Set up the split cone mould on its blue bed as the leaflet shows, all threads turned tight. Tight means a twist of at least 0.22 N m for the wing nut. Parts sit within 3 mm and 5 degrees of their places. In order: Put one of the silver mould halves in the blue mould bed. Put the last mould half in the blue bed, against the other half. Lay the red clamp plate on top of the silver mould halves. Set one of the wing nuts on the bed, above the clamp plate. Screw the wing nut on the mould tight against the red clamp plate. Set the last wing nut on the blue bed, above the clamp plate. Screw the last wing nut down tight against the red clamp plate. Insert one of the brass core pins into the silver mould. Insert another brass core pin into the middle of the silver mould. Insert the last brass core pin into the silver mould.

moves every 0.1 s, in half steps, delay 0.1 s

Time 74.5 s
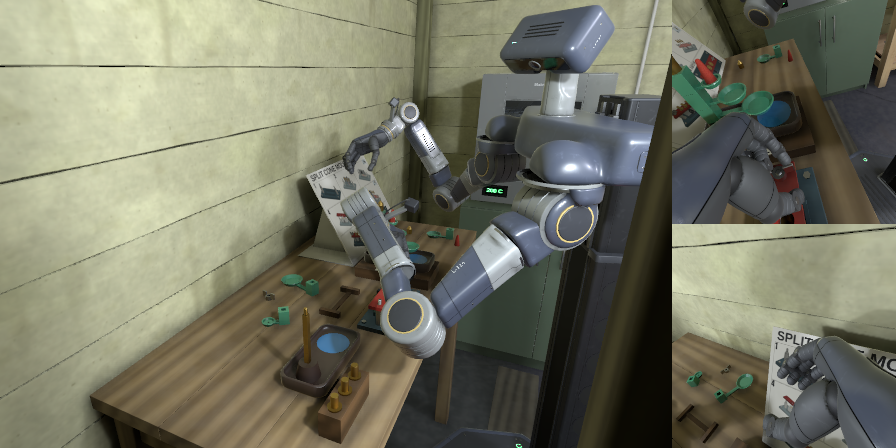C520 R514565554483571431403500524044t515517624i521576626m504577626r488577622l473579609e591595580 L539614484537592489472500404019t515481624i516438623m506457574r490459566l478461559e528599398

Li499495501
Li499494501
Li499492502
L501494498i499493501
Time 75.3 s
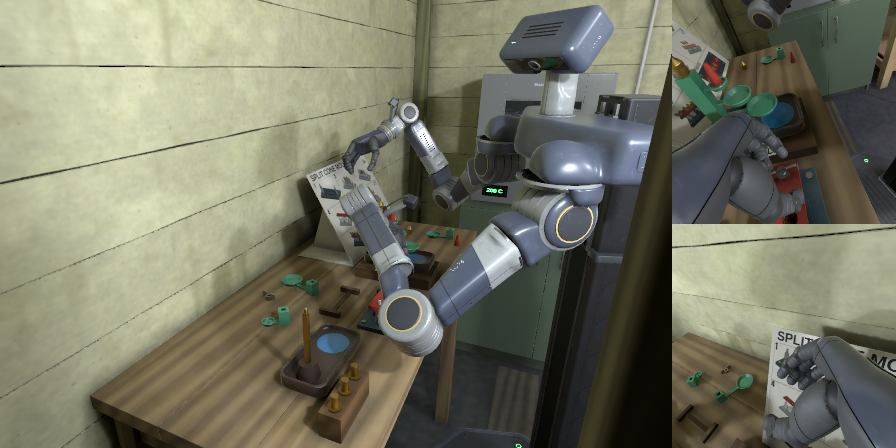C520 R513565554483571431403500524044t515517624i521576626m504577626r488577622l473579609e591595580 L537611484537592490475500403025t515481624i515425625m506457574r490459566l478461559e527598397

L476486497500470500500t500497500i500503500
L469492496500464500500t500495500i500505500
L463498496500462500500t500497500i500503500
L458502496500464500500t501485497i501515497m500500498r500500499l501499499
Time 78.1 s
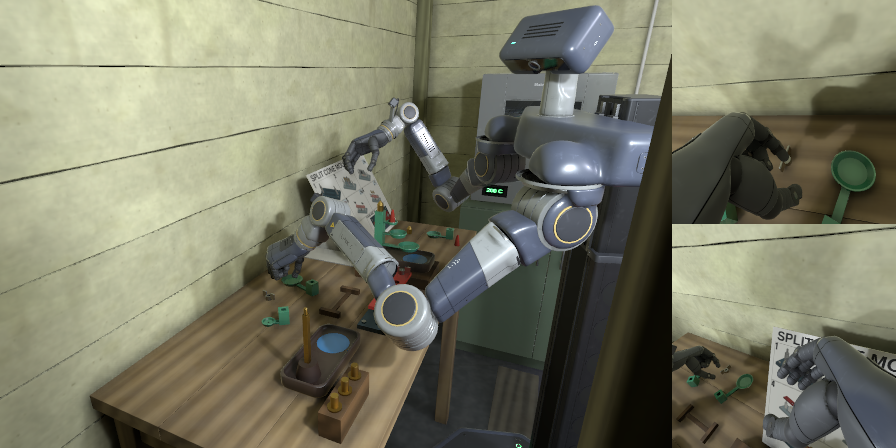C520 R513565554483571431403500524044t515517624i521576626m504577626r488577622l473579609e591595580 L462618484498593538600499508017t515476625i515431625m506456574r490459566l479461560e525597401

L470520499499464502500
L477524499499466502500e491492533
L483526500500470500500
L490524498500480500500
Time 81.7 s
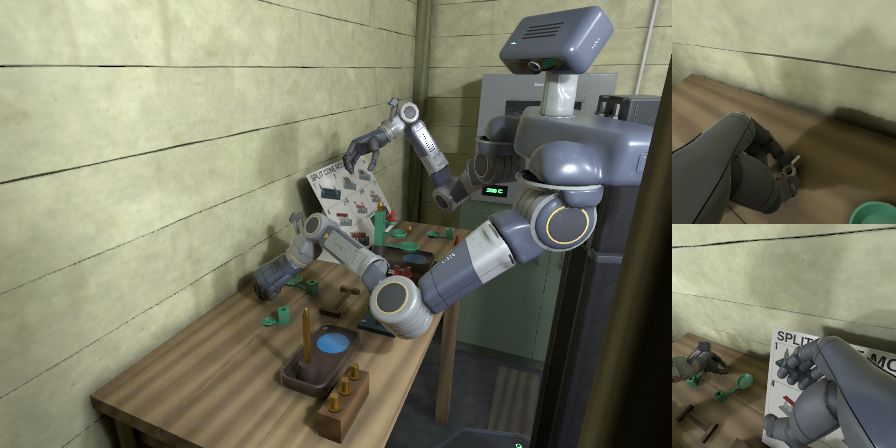C520 R514565554483571431403500524044t515517624i521576626m504577626r488577622l473579609e591595580 L452631483483593534590500544004t515467624i516439624m507456564r490459557l479459552e525599411

L523458486500514500500m500500502r500500502e497492471
L545454475500524500500e505500450
L564458465500530500500m500500501l501500501e519512437
L580468457501532498500t500496499e532522431
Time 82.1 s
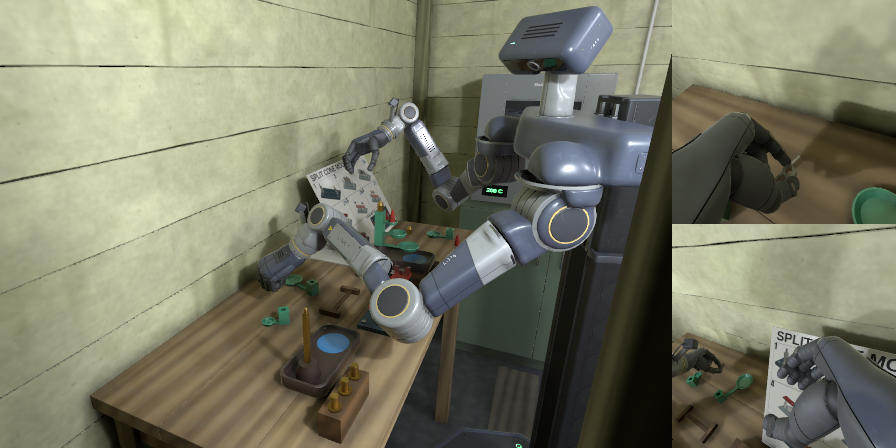C520 R513565554483571431403500524044t515517624i521576626m504577626r488577622l473579609e591595580 L457623481487593535594501535005t515467624i516439624m507456566r490459559l478459553e525598404

L590474455501534498500t501495499i501504499e539526432
L592480453500534500500t501494499i501506499m500500499r500499499l500500499e544528434
L595482452500532500500t501494498i501507498m500499498r500499498l500499498e551526439
L595482452501530498500t501493498i501508498e554522442
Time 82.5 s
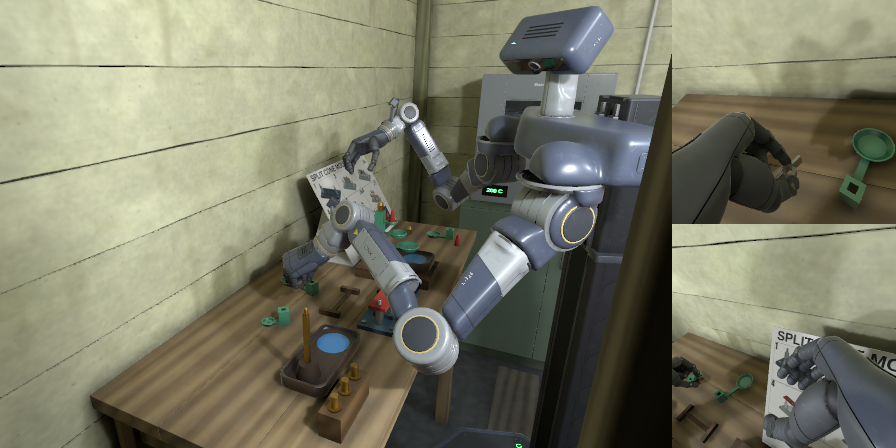C520 R514565554483571431403500524044t515517624i521576626m504577626r488577622l473579609e591595580 L475616472495593538599501511004t516466624i516439625m507456566r490458559l479459553e534604390

L594484450501530498500t501492497i501509497m500499498r500499498e556520447
L594486450501532498500l500500499e562520450
L593486452501532498500t501491497i501509497e565518453
L591490453498532499500e566514460
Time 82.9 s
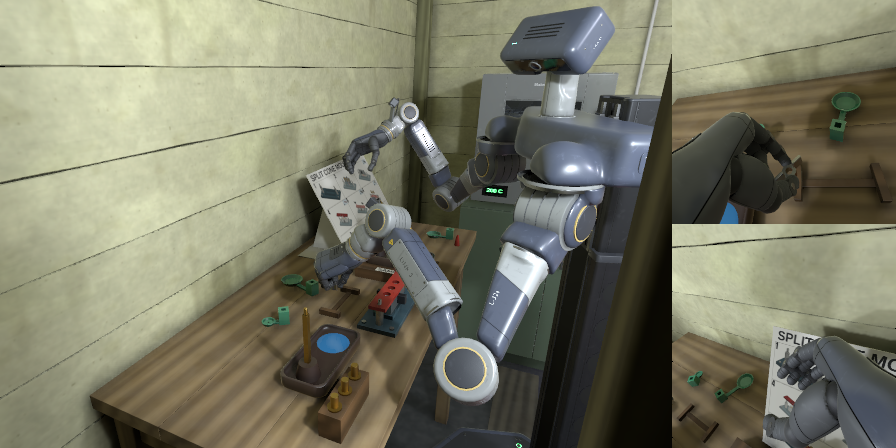C520 R514565554483571431403500523044t515517624i521576626m504577626r488577622l473579609e591595580 L496612461504592538599501489004t516466623i516440624m507455563r490457557l478458552e547609377

L583494456498532499500e566512464
L569498463501530498500e561510471
L553502470501526498500
L534506479501520498500
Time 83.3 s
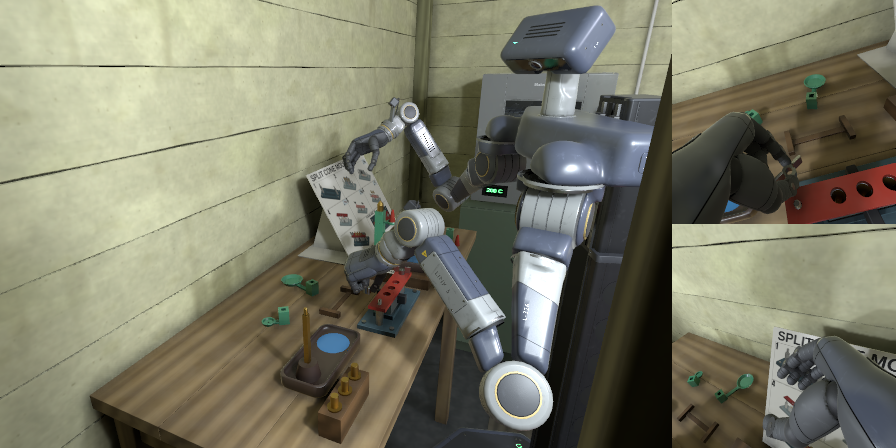C520 R514565554483571431403500523044t515517624i521576626m504577626r488577622l473579609e591595580 L514610452512593536594501467004t516466623i516440624m507455563r490457556l478458551e562612370

L520506489501514498500t501493498i501507498r500500499
Lt500496499i500504499
Lt500498500i500503500m500501501r500500501l501500501
L503502499m500501502r500501502l501501502
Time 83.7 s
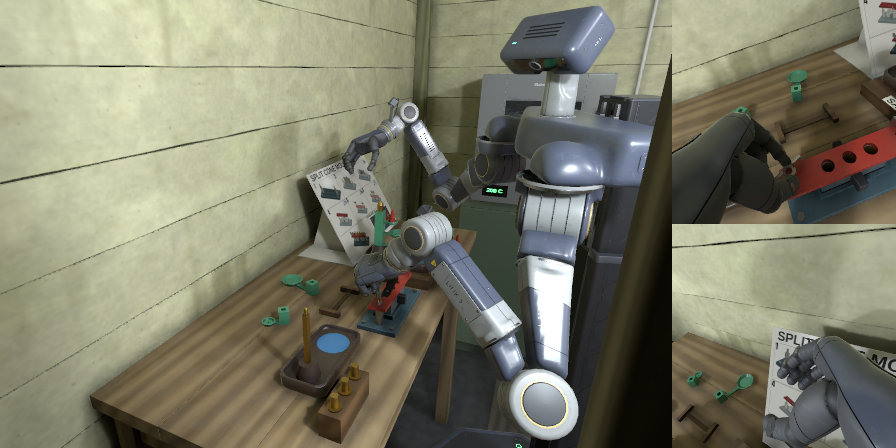C520 R513565554483571431403500524044t515517624i521576626m504577626r488577622l473579609e591595580 L519611449516592535590500457004t516466623i516439625m507455563r490457556l478458551e568613368

Lt500497499m500501503r500501502
Lt501495499i501505499r500501502
L501506498
L500510500499500502500
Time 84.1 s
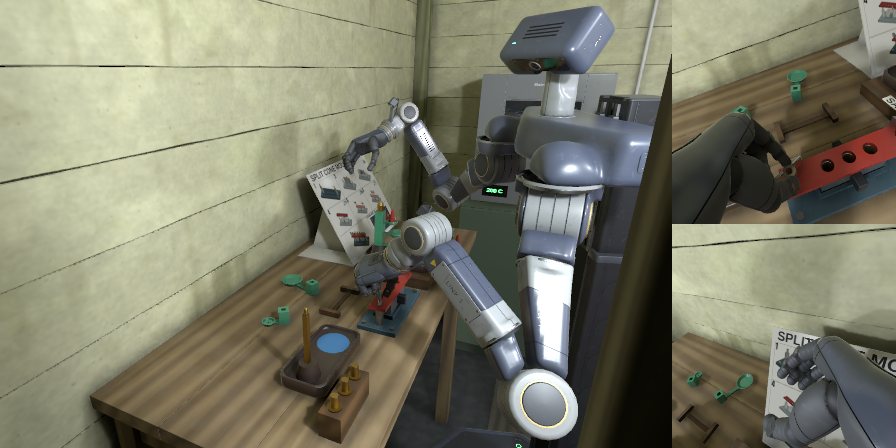C520 R513565554483571431403500524044t515517624i521576626m504577626r488577622l473579609e591595580 L519611449517592535590500457004t515467624i515439625m507456566r490458558l479459553e568613368

L500512500
L503512499
L503514499
L503514499
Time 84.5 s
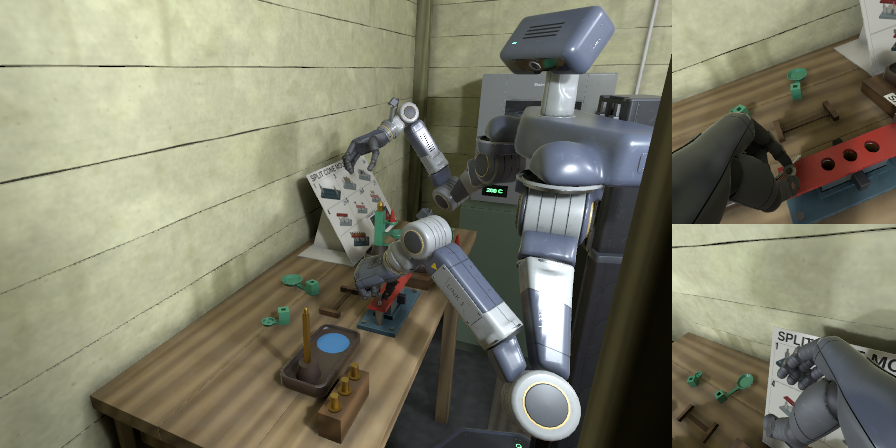C520 R513565554483571431403500524044t515517624i521576626m504577626r488577622l473579609e591595580 L518613450516592535590501457004t516466624i516439626m507456566r490458559l479460553e570614369

L503512499
L501508498
Li500505498m500500501l500500501
L503506499t500494499i500506498m499500500
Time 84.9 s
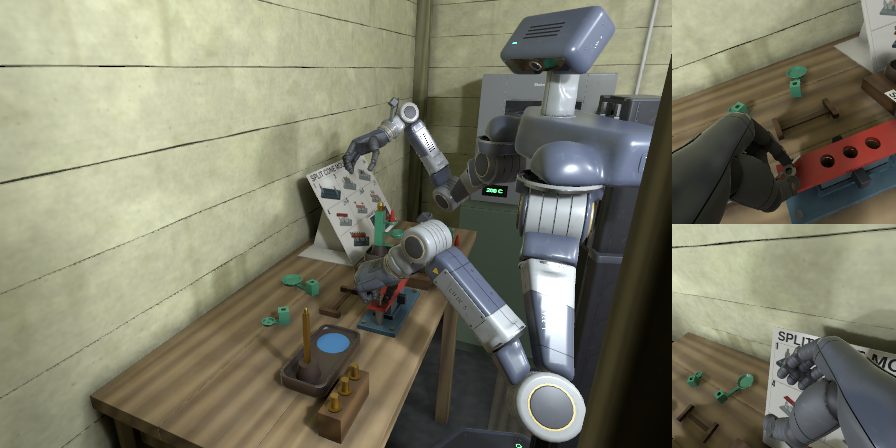C520 R514565554483571431403500524044t515517624i521576626m504577626r488577622l473579609e591595580 L519615449516592535590501457004t516467624i516440625m507456566r490458559l479460553e572616370

Lt500492498i501507498m500499499r499499499l500499499
Lt500491498i501508498m500499498r499499498
Lt500493498i501506498
Lt500498499i500502499m500501500r501501500l500501501
Lt500501500i500499500m500501501r501501501
Lt500503500i500498500
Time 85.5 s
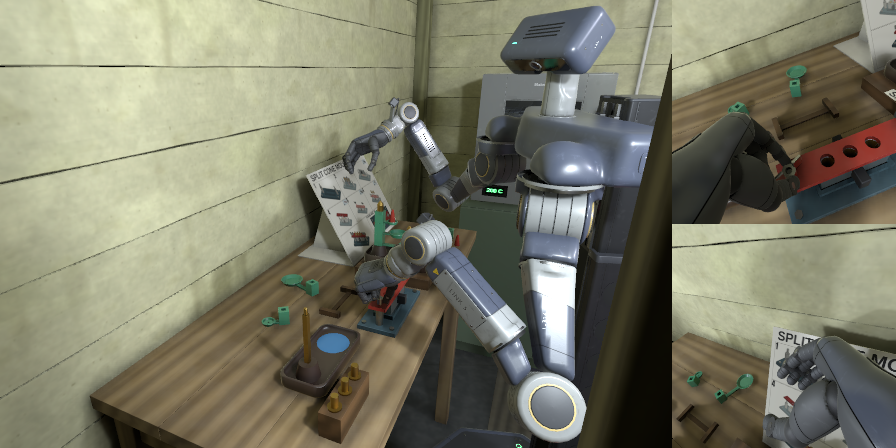C520 R514565554483571431403500524044t515517624i521576626m504577626r488577622l473579609e591595580 L519615449516592535590501457004t516467624i516439625m507456565r490458558l478459553e572616370

Lt500504500i500497500r500500501
hold
Lm500500502r500500502l500500501
Lr500500503l500500503
L504500502t500503500i500497500m500500502r499500503
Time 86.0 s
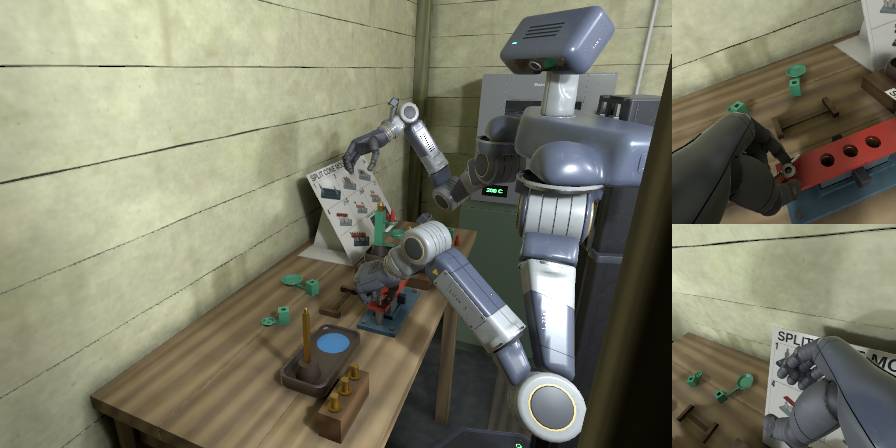C520 R513565554483571431403500524044t515517624i521576626m504577626r488577622l473579609e591595580 L519615450516593534590501457010t516471624i516436625m507456566r490459560l478460554e572616370

L511498509i499497500m500500502r499500503l500500503
L523496518t499505500i499495500m500500502
L533498514m500500502r500500502
L539500499t500504500i500496500m500500502l501500501
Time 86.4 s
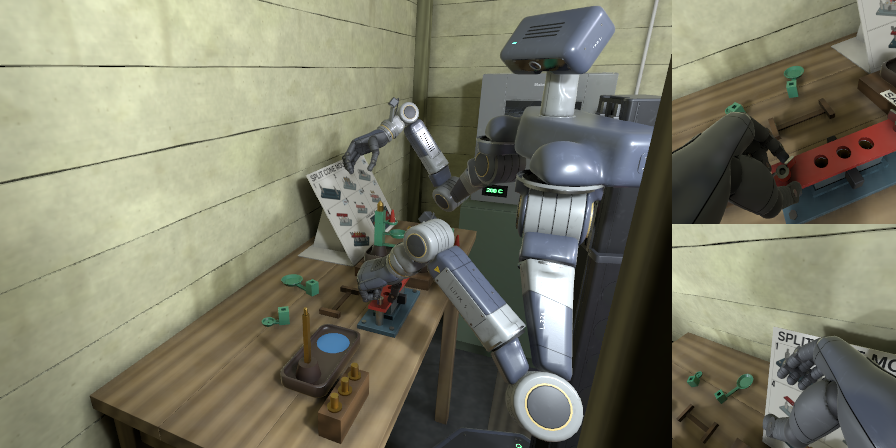C520 R513565554483571431403500524044t515517624i521576626m504577626r488577622l473579609e591595580 L521615452516592535590501457015t515474624i515433625m507456569r490459563l478460558e571616371

L541502484t500504500i501497500m500500502e537504494
L537502474t500505500i501497500m500500502r500501501e546500488
L525502465i501499500m499500503l500501501e546496488
L512502460r500501501
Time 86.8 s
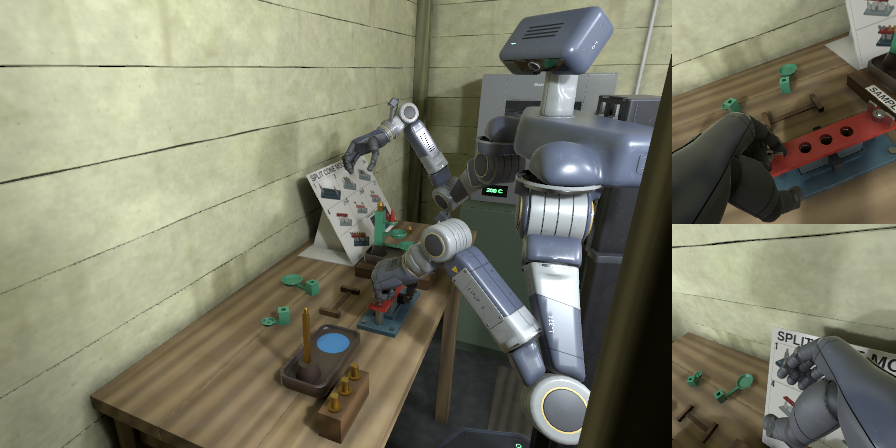C520 R513565554483571431403500524044t515517624i521576626m504577626r488577622l473579609e591595580 L528615450515593535590501457025t515479624i515423626m507456571r490459565l479460558e579617370

L492504460498502499500i500504500m500500502
L476504464i499506499
L465506475500500500500
L461508490500502500500i498501500
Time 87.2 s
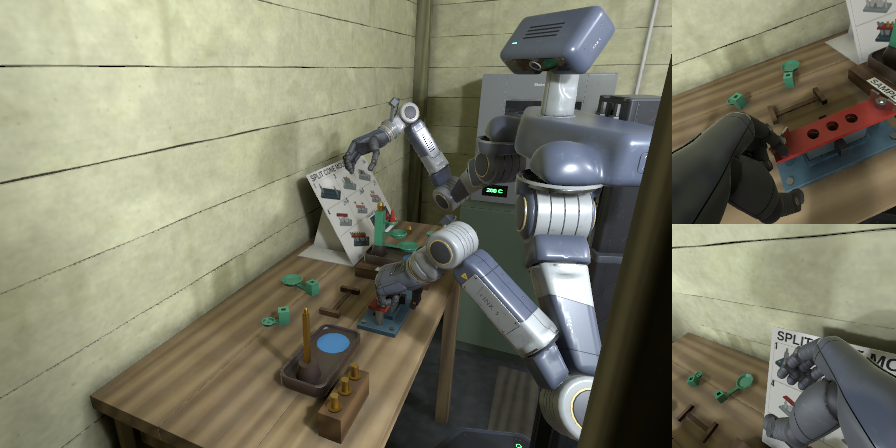C520 R514565554483571431403499524044t515517624i521576626m504577626r488577622l473579609e591595580 L528614443516593534589501455025t515481624i517426625m506456574r490460566l478461559e584616368

L464506509498504499500i497498500
L469504522498504499500
L483502530500504500500i498496500
L497502533502504501500i499496501
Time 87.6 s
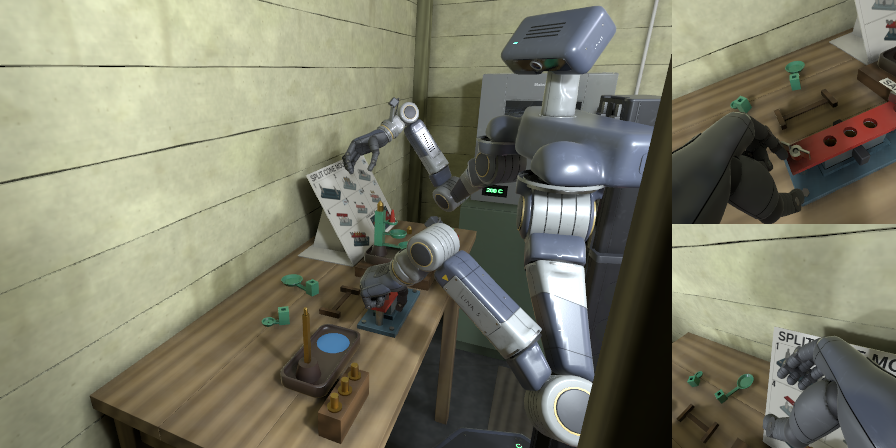C520 R513565554483571431403500523044t515517624i521576626m504577626r488577622l473579609e591595580 L521615444517593533588500453024t515481624i515428625m506456574r490460566l478461559e576614367

L513502531502506501500i499495501
L524502525500508500500i500495501
L533502514500508500500
L537502500500508500500
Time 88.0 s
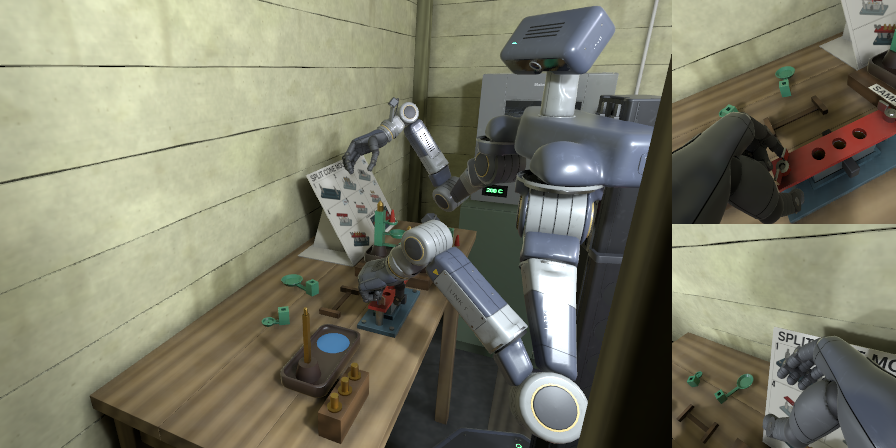C520 R513565554483571432403500524044t515517624i521576626m504577626r488577622l473579609e591595580 L522615450519593533586500449026t515481624i513423626m506456574r490460566l478461559e572615368

L535500484500510500500i501502500
L528502473500510500500i502504500e534494486
L514502465500510500500i502506499
L501502460500510500500i501507499
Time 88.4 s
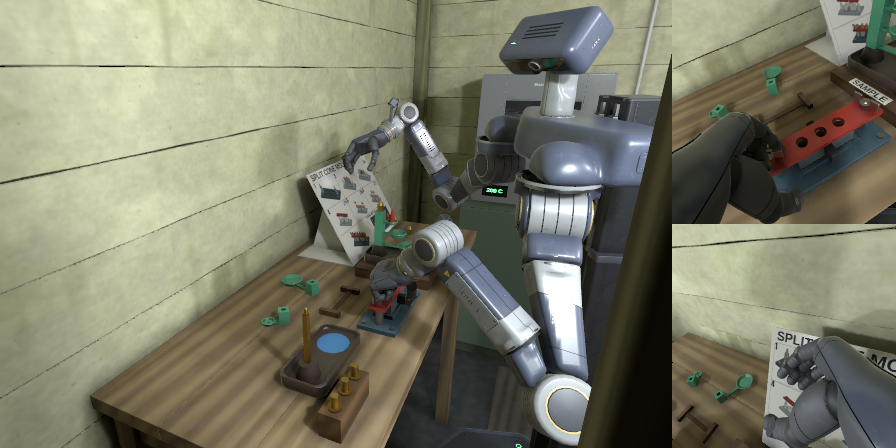C520 R513565554483571431403500524044t515517624i521576626m504577626r488577622l473579609e591595580 L528615448521593531583501444028t515481624i514419626m506456574r490460566l478461559e578615367

L485502462500510500500i500507499
L473504465500510500500i499507499
L462506476498510499500
L459506490498510499500
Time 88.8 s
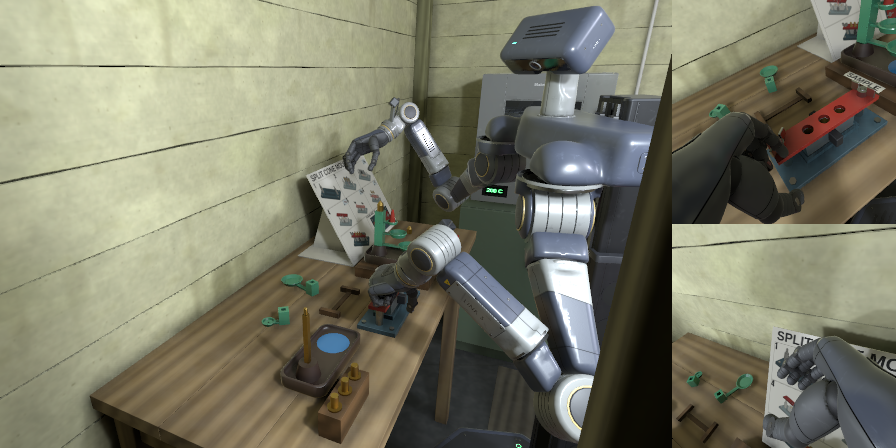C520 R514565554483571431403499524044t515517624i521576626m504577626r488577622l473579609e591595580 L527614442523593530577501436025t515481624i517427625m506456574r490460566l478461559e580613364

L462506508500510500500
L469504522500510500500i498497501
L483502530500510500500i498495501
L497502533500510500500i499495501
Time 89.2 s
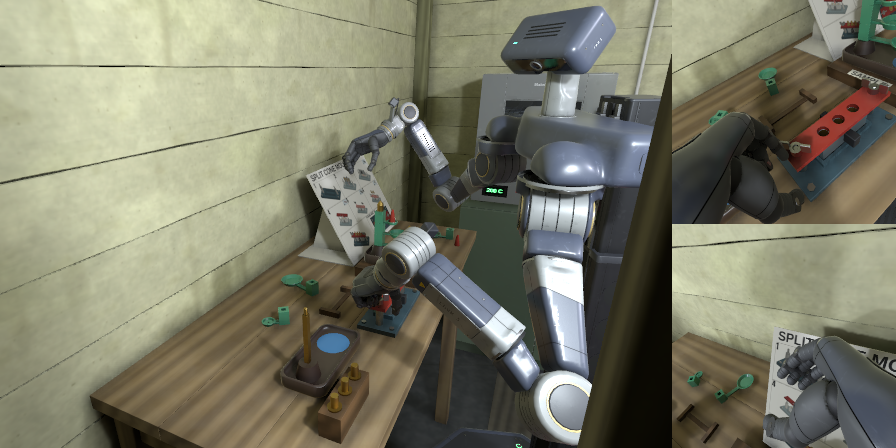C520 R513565553483571431403500523044t515517624i521576626m504577626r488577622l473579609e591595580 L519615442526593527572501430023t515481624i515430625m506456574r490460566l478461559e571610363

L513502531500510500500i500495501
L525502523500512500500i500495501
L534502512500512500500i500495500e499498497
L535502499500512500500e511498494
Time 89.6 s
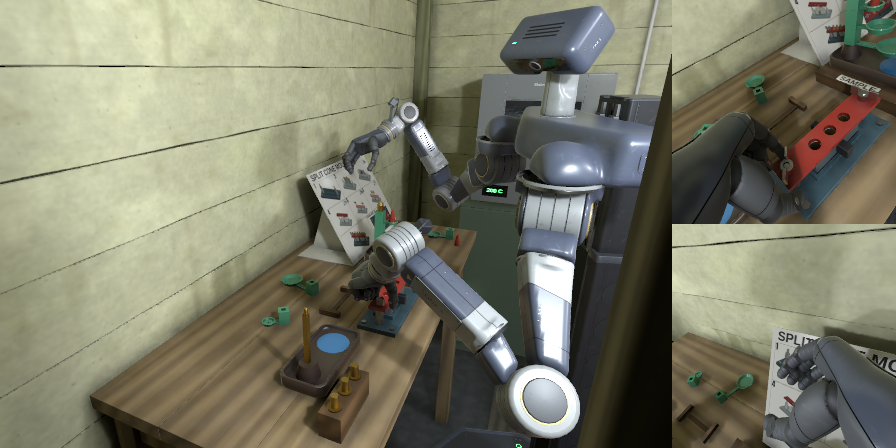C520 R513565554483571431403500524044t515517624i521576626m504577626r488577622l473579609e591595580 L521615449528593525566500425026t515481624i514425626m506456574r490460566l478461559e565609364

L530502484500512500500i501500500
L526502474500512500500i501503500
L514502465500512500500i502504500
L501502461500512500500i502506500
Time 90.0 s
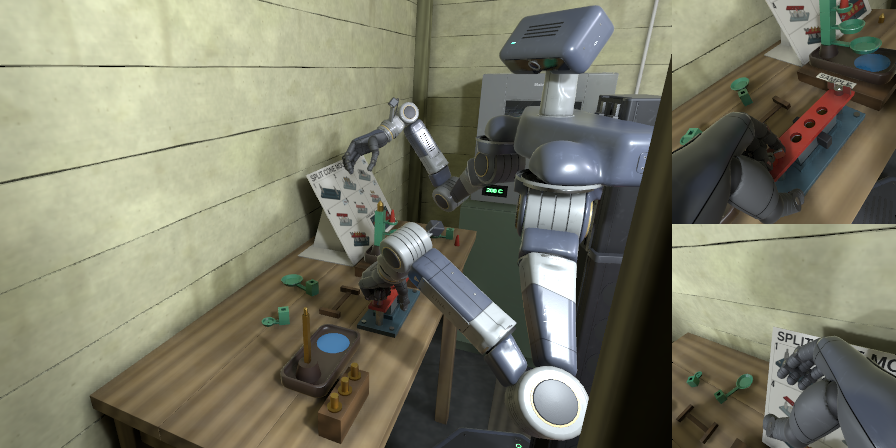C520 R513565554483571431403500524044t515517624i521576626m504577626r488577622l473579609e591595580 L527615447530593522559500419028t515481624i514419626m506456574r490460566l478461559e569609363

L485502464500512500500i501507500
L472502469500510500500i500508499
L463502480500508500500i499509499
L457504493500508500500
